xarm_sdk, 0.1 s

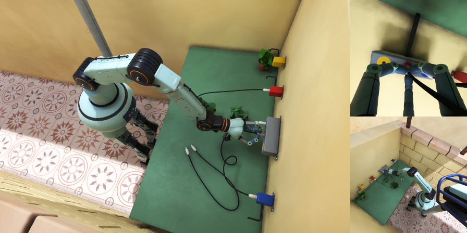R 784 -45 148, 95 9 -31, -2 97 23, 8, tips 0 -12 132, 9 5 133, -12 7 133. Base. Camera 654 -472 1043, -26 42 -87, 95 28 -15
arm.set_servo_cartesian([784.1, -44.9, 148.3, 143.9, 67.5, 146.9])
arm.set_gripper_position(50)
arm.move_thumb(0.0, -12.1, 132.4)
arm.move_index(9.2, 4.6, 133.3)
arm.move_middle(-12.1, 7.2, 132.6)
base.move(0.0, 0.0, 0.0)

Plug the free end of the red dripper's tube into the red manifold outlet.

arm.set_servo_cartesian([785.0, -45.3, 147.3, 143.9, 67.3, 147.1])
arm.set_gripper_position(128)
arm.move_thumb(0.0, -23.1, 133.4)
arm.move_index(19.2, 11.6, 132.2)
arm.move_middle(-20.1, 11.2, 132.6)
base.move(0.2, 0.0, 0.0)
